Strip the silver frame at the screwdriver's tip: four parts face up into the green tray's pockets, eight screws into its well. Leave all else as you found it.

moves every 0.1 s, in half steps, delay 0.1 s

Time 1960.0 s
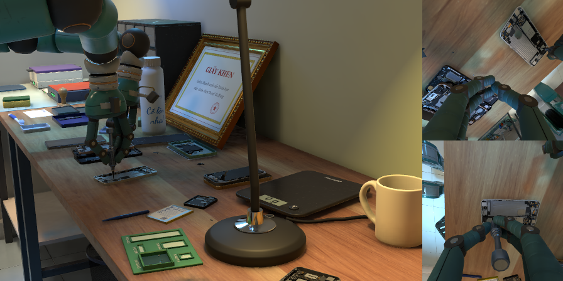C514 R442585549500600500570500571003t500491645i512509646m488513645e446503478 L442583586480595477467471410000t500506645i512496646m488497646e382523619

hold
hold
hold
hold
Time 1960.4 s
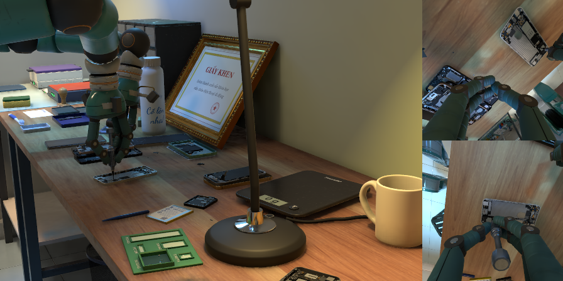C514 R442585549500600500569500573003t500491645i512509646m488513645e446503478 L442583586480595477467471410000t500506645i512496646m488497646e382523619

hold
hold
hold
hold
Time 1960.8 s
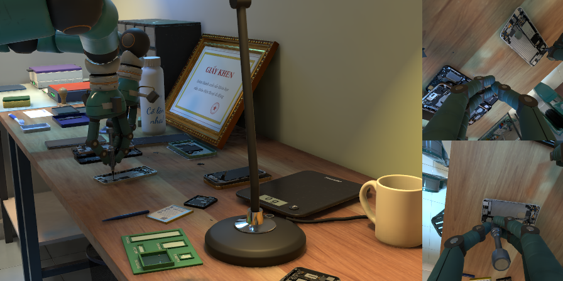C514 R442585549500600500569500573003t500491645i512509646m488513645e446503478 L442583586480595477467471410000t500506645i512496646m488497646e382523619

hold
hold
hold
R500500498
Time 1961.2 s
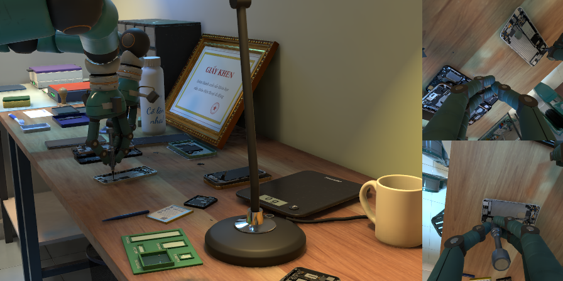C514 R442585549500600500569500573003t500491645i512509646m488513645e446503478 L442583586480595477467471410000t500506645i512496646m488497646e382523619

R500498498
R500498498
Rt500516492i500495498m500482492
R502500500t500514493i500496498
